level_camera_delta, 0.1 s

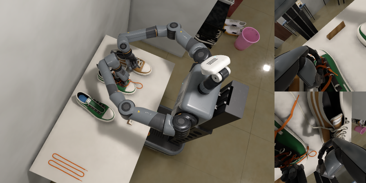R 117 1341 632, 27 43 -86, 41 76 50, 0, tips 17 38 108, 24 52 109, 6 44 75, -13 40 67. L 34 1366 569, -14 99 4, -89 -14 43, 3, tips 18 -32 108, 25 -60 109, 6 -44 72, -13 -40 66. Base. Camera 1452, 10 93 34, 99 -11 0

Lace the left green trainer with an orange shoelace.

Rt500503500i499499500m500500499r500500500 L500500500500500500501t500501500i500499500m500500502r500500501 B500500500
